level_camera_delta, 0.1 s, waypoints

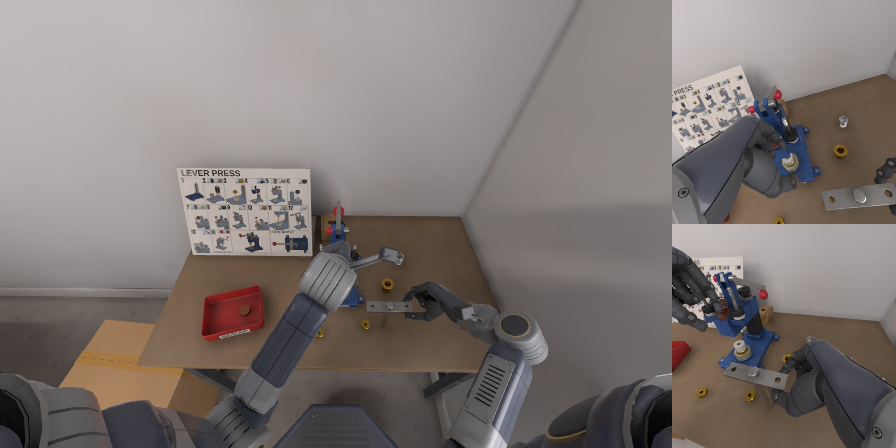R 181 615 263, -64 77 2, 3 1 100, 10, tips 17 30 124, 17 64 125, 6 45 62, -10 43 56, -22 42 51. L 37 535 316, 30 95 7, 22 0 -97, 25, tips 15 -19 124, 15 -75 125, 7 -43 74, -10 -40 66, -21 -39 60. Base. Head 0 49. Camera 751, 0 75 66, 100 0 0

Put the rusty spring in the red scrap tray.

R501499500500499501490t504529489i503472488m500499501r500500500l501499501 L487475524498486522501t500500499i500500501m500500500r500500500l500500500 B500500500 E502499
